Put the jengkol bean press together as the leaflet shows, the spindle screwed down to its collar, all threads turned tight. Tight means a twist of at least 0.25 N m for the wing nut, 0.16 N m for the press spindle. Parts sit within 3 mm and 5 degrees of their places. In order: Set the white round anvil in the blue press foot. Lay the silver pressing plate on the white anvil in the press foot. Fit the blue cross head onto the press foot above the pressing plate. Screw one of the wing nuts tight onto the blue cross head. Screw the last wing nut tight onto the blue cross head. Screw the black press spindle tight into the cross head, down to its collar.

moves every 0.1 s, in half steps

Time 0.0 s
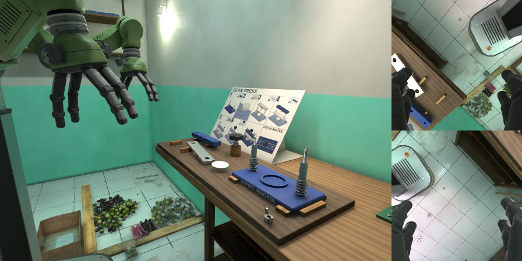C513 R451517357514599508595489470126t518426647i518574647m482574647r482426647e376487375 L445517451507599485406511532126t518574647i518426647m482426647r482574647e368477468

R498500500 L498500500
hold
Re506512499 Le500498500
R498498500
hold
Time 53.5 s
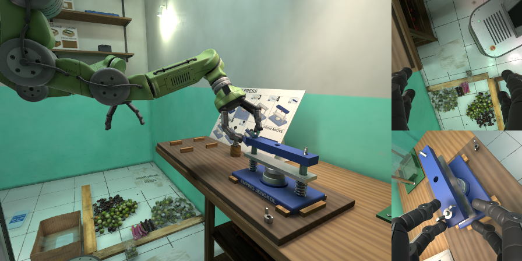C513 R539536400543578455412548499045t519469647i518530647m482530647r482476645e442503399 L422547483513599491403511480126t518574647i518426647m482426647r482574647e346507458

R502498451r500494502
R476498451r500493502
R461498460
R468498477r500498500
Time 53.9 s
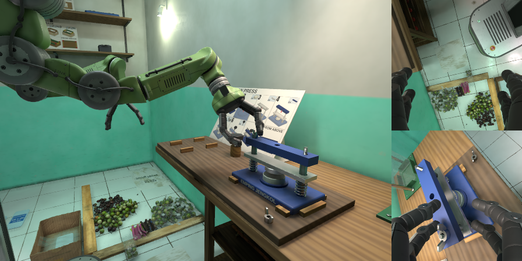C513 R535536391544578455413549499045t519469647i518530647m482530647r482465648e438505394 L422547483513599491403511480126t518574647i518426647m482426647r482574647e346507458

hold
Rr500504499
Rr500506499
R498498500t500504500i500497500m500497500r500501499
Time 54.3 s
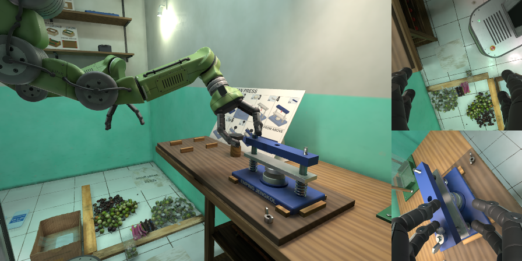C513 R534536391543578455413548499045t519469647i518530647m482530647r482465647e436505394 L422547483513599491403511480126t518574647i518426647m482426647r482574647e346507458

R500496502505500503500t500506500i500495500m500495500
R505494505511502508500i500495500m500495500
R514490510523504517500t500506500i500495500m500495500
R521488515532506525500t500506500i500495500m500495500
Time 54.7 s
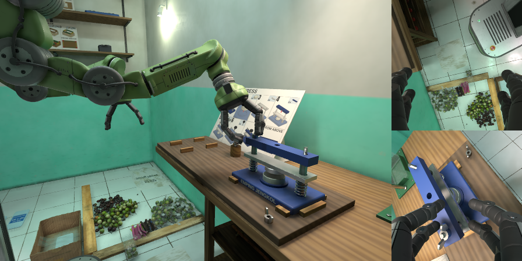C513 R536535393535586464409540507032t519477647i518525647m482525647r482465646e441502394 L422547483513599491403511480126t518574647i518426647m482426647r482574647e346507458

R525488518540508532500t500506500i500495500m500495500
R526490520542510534500t500506500i500495500m500495500
R517490516532508525500t500506500i500495500m500495500
R508494509519504515500t500506500i500495500m500499500
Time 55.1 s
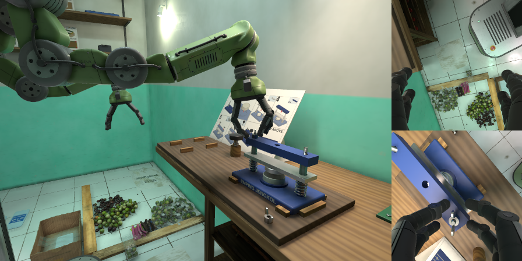C513 R541534397514598486403516520019t519484647i518519647m482522648r482465646e457492393 L422547483513599491403511480126t518574647i518426647m482426647r482574647e346507458

R503498506512502510500t500506500i500495500
R503498506512502510500t500506500i500495500
R503498506512504510500t500506500i500495500
R505498505511504508500t500506500i500495500
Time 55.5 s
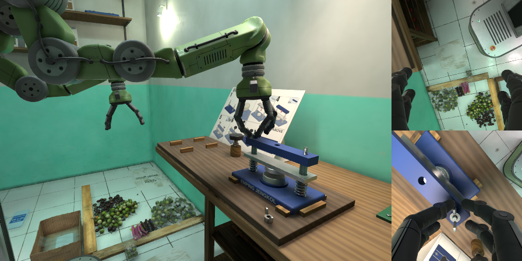C513 R542534398505600494403507523007t519491647i518514647m482521647r482465646e463488392 L422547483513599491403511480126t518574647i518426647m482426647r482574647e346507458

R503500508511502508500t500500499i500495500
R501500508512502510500i500494500
Ri500494500
Ri500494500
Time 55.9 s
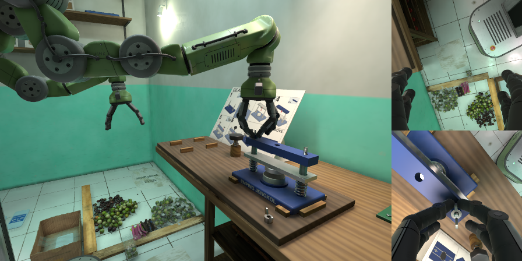C513 R543535400500600500403500524003t519490646i518509647m482521647r482465646e467486391 L422547483513599491403511480126t518574647i518426647m482426647r482574647e346507458

R496498501t500505498i500493496m500491497r500508499
Rt500516492i500480488m500477490r500523494
R498498500t500525486i500469478m500466482r500536487
Rt500526485i500467477m500470483r500533487
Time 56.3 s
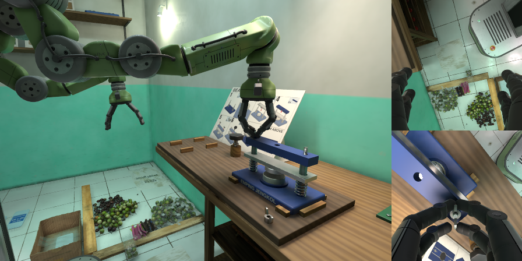C513 R542535400500600500403500524000t519492645i518506645m482504640r482489640e467486391 L422547483513599491403511480126t518574647i518426647m482426647r482574647e346507458

Rm500480489r500519492
Ri500467477m500483491r500512496
Rm500483490
R498494500500508500500m500482490r500512495
R498496500500544500500
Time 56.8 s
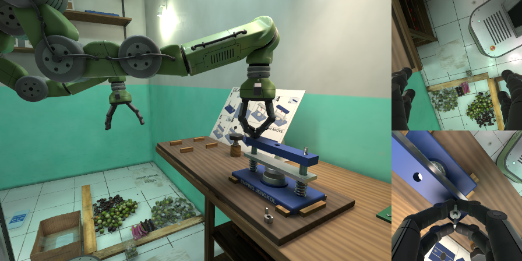C513 R542535400500600500404500527000t519492645i518506645m482504641r482489641e467486391 L422547483513599491403511480126t518574647i518426647m482426647r482574647e346507458

R498496500500582500500
R498496500500602500500
R498496498500606500500
R498496498500606500500
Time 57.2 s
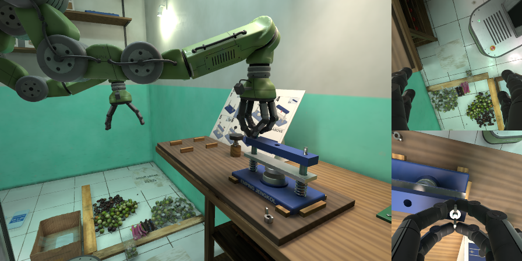C513 R543535400500600501442499582000t519492645i518505645m482504641r482489641e468490391 L422547483513599491403511480126t518574647i518426647m482426647r482574647e346507458

R498496498500604500500
R496496499500604500500
R496496499500598502500i500468478m500480488
R496496499500564502500
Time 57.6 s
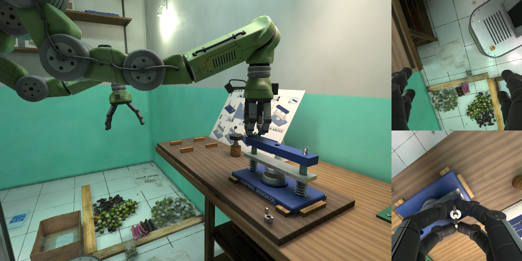C513 R543535400500600501513499599000t518490646i518504645m482507642r482492640e469493391 L422547483513599491403511480126t518574647i518426647m482426647r482574647e346507458

R494496499500526500500i500471480m500477486r500508496
hold
Rm500475485r500505497
Rt500521489i500478486m500481489r500504498
R494498499t500507497i500492496m500493497r500501499
Rt500499500i500501500m500500501r500499500
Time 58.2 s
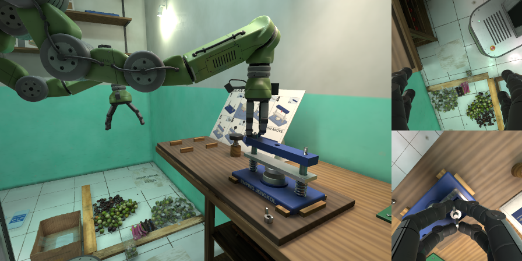C513 R543535400501600500523500597000t518489646i518504645m482508643r482493640e469494391 L422547483513599491403511480126t518574647i518426647m482426647r482574647e346507458

R496500499t500499500i500501500m500501500r500499500
Rt500499500i500502500m500501500r500498500
Rt500499499m500501499r500498500
R496500501i500501499r500499500
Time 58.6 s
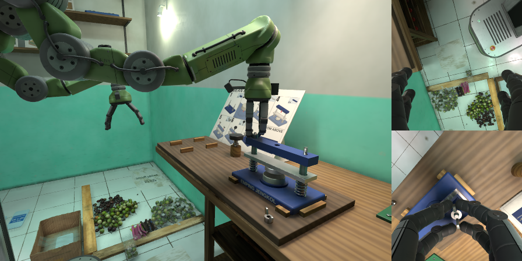C513 R543535400500600500524499597003t518487647i518506646m482511643r482491640e469494391 L422547483513599491403511480126t518574647i518426647m482426647r482574647e346507458

R496496501r500501500
R496490501t500499500r500503500
R496480499r500504500
R495470495500496498500m500499500r500504500
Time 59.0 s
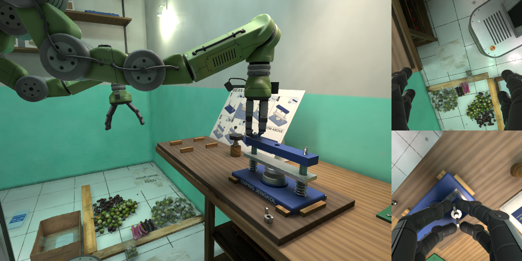C513 R543534400500600501524499597004t518486646i518507645m482512643r482492640e469493391 L422547483513599491403511480126t518574647i518426647m482426647r482574647e346507458

R488476476498482486500r500504499
R477488457494464473500t500498500i500505501m500501501r500498502
R471504448486450462500i500508501m500503502r500494504e412564482
R471516446478442455500i500508502m500503503r500491506
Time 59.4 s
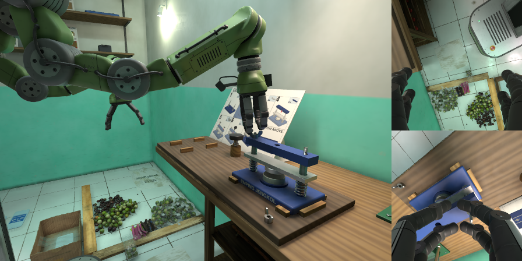C513 R540531392519598497501502600009t518485646i518510645m482512644r482493641e457500388 L422547483513599491403511480126t518574647i518426647m482426647r482574647e346507458

R473526448470438454500t501499500m500503502r500492504
R473530448463440457500i500503501m500502502r500495503
R474530450455446459500r500497501
R475530447450448464500r500498501
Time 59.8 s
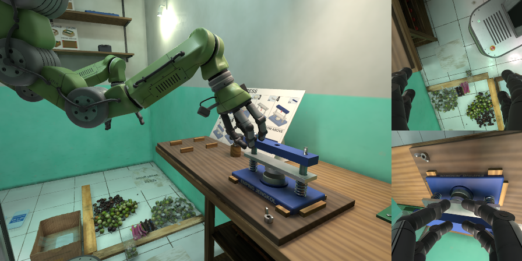C513 R535537380552585489463534587015t519484646i518515647m482515646r482485646e433516385 L422547483513599491403511480126t518574647i518426647m482426647r482574647e347507458

R475528445445448485500
R474530441442448505500
R476532439442446516500
R478532437442446520500
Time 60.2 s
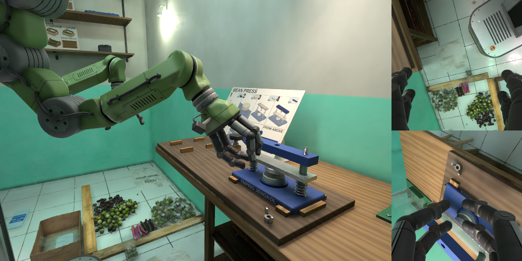C513 R530543368560577479436562545016t519484646i518516647m482516647r482485646e420520384 L422547483513599491403511480126t518574647i518426647m482426647r482574647e347507458

R478530439447448521500
R477528445454452518500
R481520460468464513500
R488512476481476509500
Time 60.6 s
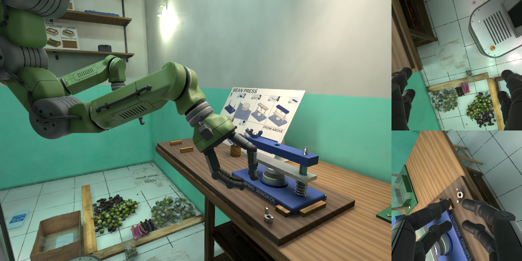C513 R526549356558577474420560499016t519484646i518516647m482516647r482485646e416521383 L422547483513599491403511480126t518574647i518426647m482426647r482574647e347507458

R494504489490488504500
hold
hold
hold
hold
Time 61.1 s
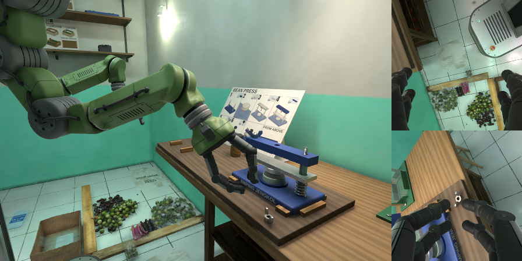C513 R526550355558577474419558492016t519484646i518516647m482516647r482485646e415521383 L422547483513599491403511480126t518574647i518426647m482426647r482574647e347507458

hold
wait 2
R506502497505500507500
R513506492509500519500
R526510486514500534500
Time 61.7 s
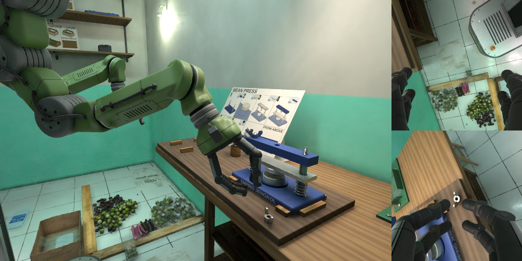C513 R527552354550583477414551494016t519484646i518516647m482516647r482485646e421520382 L422547483513599491403511480126t518574647i518426647m482426647r482574647e347507458

R536514482520498547500
R542518481525498557500
R542522481526498559500
R536530486522500549500
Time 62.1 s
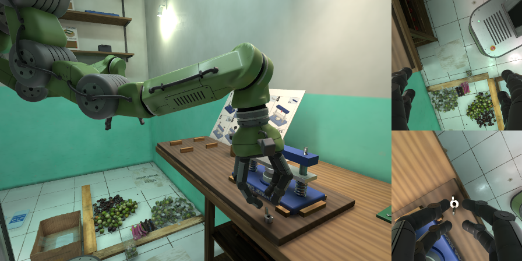C513 R536557350513599494401513499016t519484646i518516647m482516647r482484646e450507374 L422547483513599491403511480126t518574647i518426647m482426647r482574647e346507458

R527536490518500536500
R511534494509500521500
R500526498503500506500
R496514501
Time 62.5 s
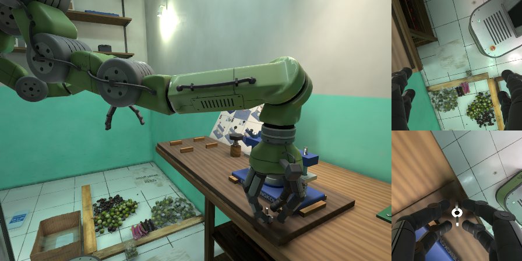C513 R538565349499600501400499499016t519484646i518516647m482516647r482484646e464500369 L422547483513599491403511480126t518574647i518426647m482426647r482574647e346507458

hold
R498498500
hold
Rt500502500i500497500m500497500r500502500
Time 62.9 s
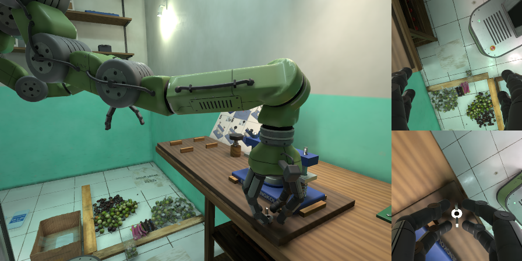C513 R538565349500600500400500499016t519484646i518516647m482516647r482484646e464501370 L422547483513599491403511480126t518574647i518426647m482426647r482574647e346507458

R498500500t500504500i500495500m500495500r500504500
R496502503i500495500m500495500
Rt500504500i500495500m500495500r500504500
Rt500504500i500495500m500495500r500504500
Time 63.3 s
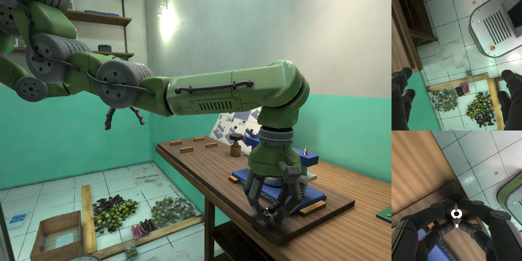C513 R538565350500600500400500499006t519488646i518510647m482510647r482489646e463501370 L422547483513599491403511480126t518574647i518426647m482426647r482574647e346507458

Rt500504500i500495500m500495500r500504500
Rt500504501i500494500m500495500r500505501
Rt499500500i500498499m500498499r500501500
R498496500t500509495i500485492m500485492r500515492
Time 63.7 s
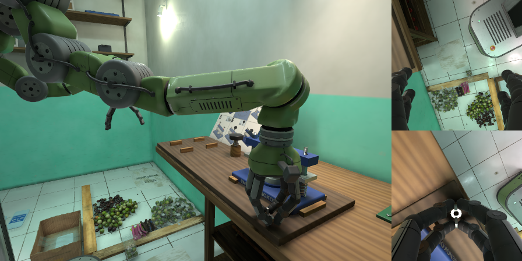C513 R538565350500600500400500499001t518490647i518508647m482508647r482490647e463501370 L422547483513599491403511480126t518574647i518426647m482426647r482574647e346507458

R498486500t500519489i500472482m500472482r500528483
R498468500500498500500t500525484i500465475m500464475r500536475
R500442502500490500500t500524486i500466476r500534477
R505418507500480500500
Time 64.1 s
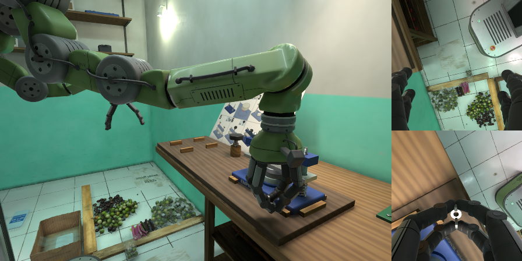C513 R539557350500600500400500494000t518492645i518506646m482506646r482492646e464499370 L422547483513599491403511480126t518574647i518426647m482426647r482574647e346507458

R518404523500472500500i500466477m500466477
R535402539500466500500
R549412553500466500500
R559424561500466500500
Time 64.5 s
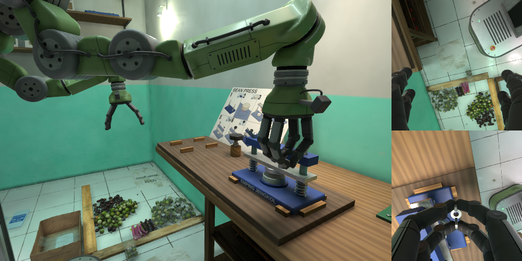C513 R547537359500600500405500470000t518492645i518506646m482506646r482492646e470487372 L422547483513599491403511480126t518574647i518426647m482426647r482574647e346507458

R559438563500468500500
R552450558500472500500
R537466543500480500500
R522478525500488498500
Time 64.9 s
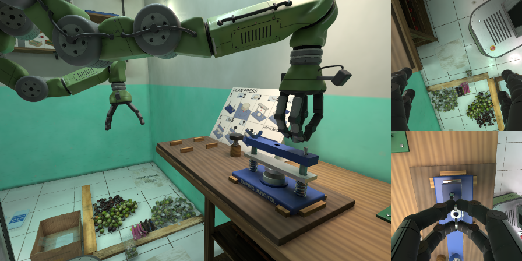C513 R558528370499600500412499453000t518492645i518506646m482506646r482492646e481475377 L422547483513599491403511480126t518574647i518426647m482426647r482574647e346507458

R508490511
hold
hold
R496498501
hold
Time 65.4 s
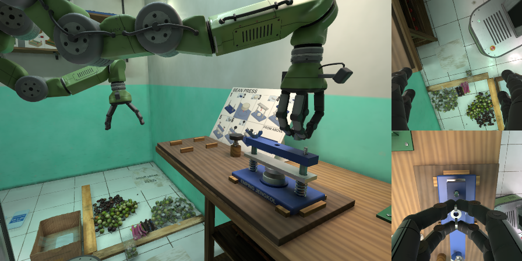C513 R559528371500600500412500452000t518492645i518506646m482506646r482492646e482474378 L422547483513599491403511480126t518574647i518426647m482426647r482574647e346507458

hold
R504498487
R510500474
R508502472
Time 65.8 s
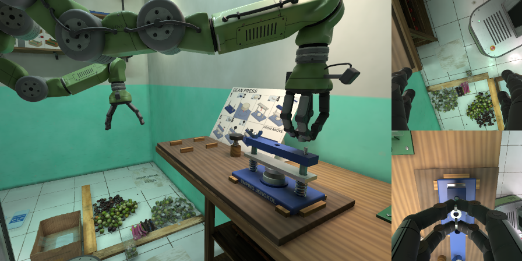C513 R560528367500600500412500452000t518492645i518506646m482506646r482492646e483472376 L422547483513599491403511480126t518574647i518426647m482426647r482574647e346507458

R505504479
R502508489
R500510498
R496512501
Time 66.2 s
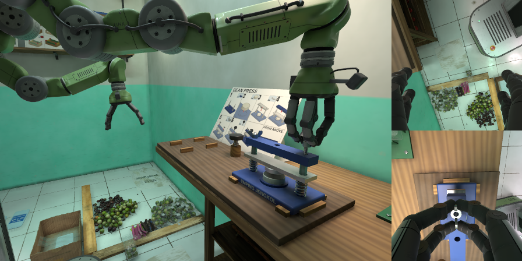C513 R562531365500600500412500452000t518492645i518506646m482506646r482492646e485472375 L422547483513599491403511480126t518574647i518426647m482426647r482574647e346507458

R496514501
R496512501
R498508500
hold
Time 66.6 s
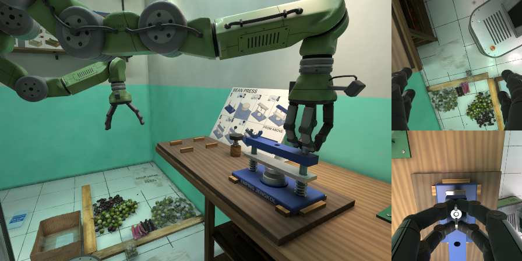C513 R561533365500600500412500452000t518492645i518506646m482506646r482493646e484474375 L422547483513599491403511480126t518574647i518426647m482426647r482574647e346507458

hold
R498498500t500518490i500473484m500473484r500527484
R498500500t500506497i500490496m500490496r500510496
Rt500499500i500501500m500501500r500499500
Rt500499500i500501500m500501500r500499500
Rt500498500i500501500m500501500r500498500
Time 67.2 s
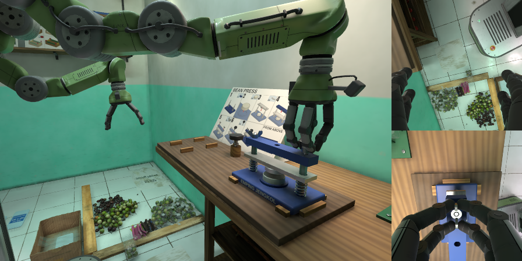C513 R561534365500600500412500452002t518490646i518508646m482508646r482491646e485474375 L422547483513599491403511480126t518574647i518426647m482426647r482574647e346507458

R496500501t500498500i500501500m500501500r500498500
R496496501t500494500i500507500m500507500r500494500
R498492500500500498500t500488500i500515499m500515499r500489500
R495494497498500488500t500483501i500519500m500519500r500484501
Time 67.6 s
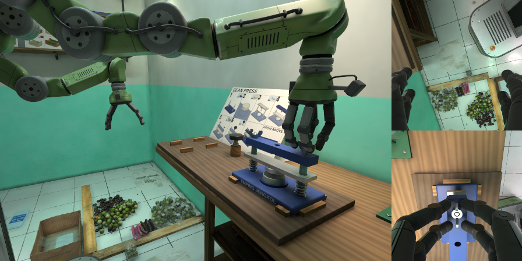C513 R562533365501600500412500452013t518485646i518514646m482514646r482486646e484474375 L422547483513599491403511480126t518574647i518426647m482426647r482574647e346507458

R493500495496500474500t500485501i500517500m500517500r500484500
R492504491493500459500
R492504489490500449500r500494500
R492506487489500443500
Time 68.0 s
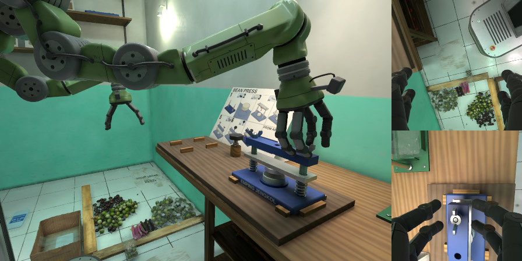C513 R562534363533594494417526451044t518470647i518530646m482530646r482470646e470492377 L422547483513599491403511480126t518574647i518426647m482426647r482574647e346507458

R494506489489500443500
R494506491490500451500
R496506490494500462500
R494504475496500478500
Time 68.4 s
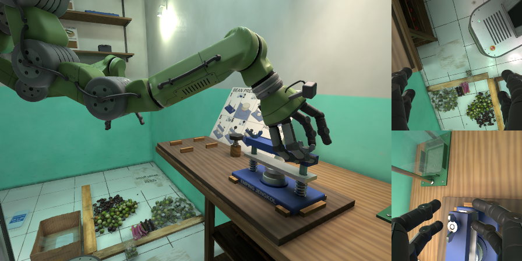C513 R562535360561579488428548449045t518470647i518531646m482531646r482470647e452509378 L422547483513599491403511480126t518574647i518426647m482426647r482574647e346507458

R491500455
R476498453
R460500466
R452498492
